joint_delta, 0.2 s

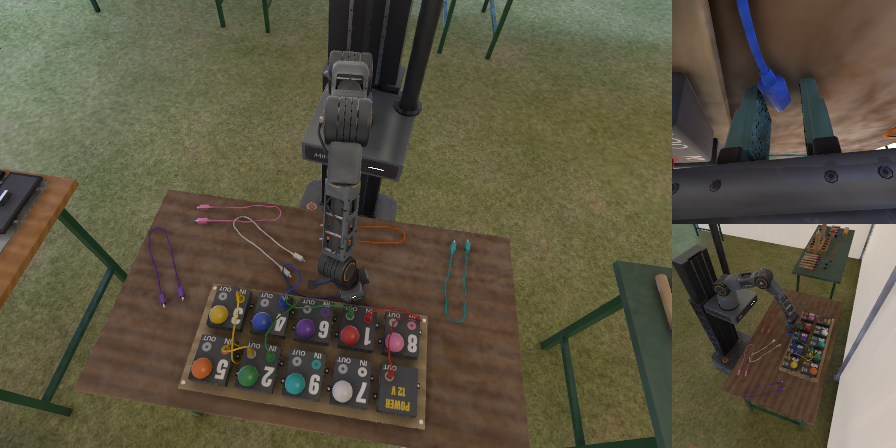R joints -12 63 89 32 39 47, 502 157 20, -17 30 -94, -88 -47 1, 27. Torso joints 563. Base. Camera 952 184 1058, -52 -11 -84, -27 96 3

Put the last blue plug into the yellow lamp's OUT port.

R500500499500500500473 B500500500
